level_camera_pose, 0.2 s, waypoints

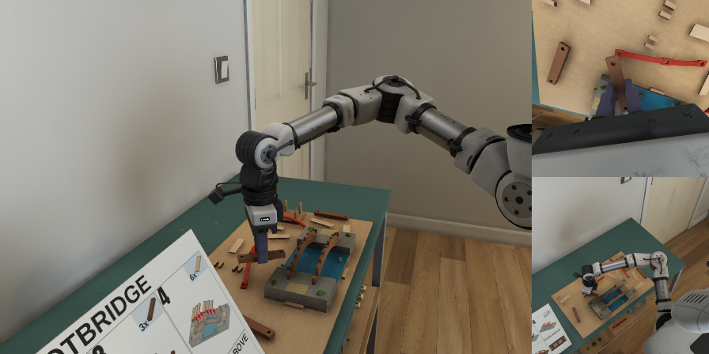R -21 440 731, 0 100 0, -19 0 98, 17. Base. Camera 529, -1 35 94, 100 3 0
R495610433500600500481500598017 B500500500

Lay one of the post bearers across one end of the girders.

R501609432500600500497500600011
